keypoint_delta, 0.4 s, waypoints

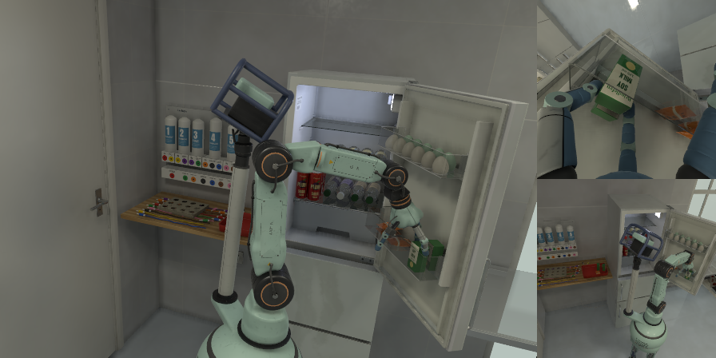R 490 535 1093, 47 88 4, -23 7 97, 97, tips 0 -45 148, 97 56 127, -7 9 147. Base. Camera 925, 2 31 95, 100 -7 0

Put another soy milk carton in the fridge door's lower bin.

R500499500503499486497502514t500480499i500500500m495502500
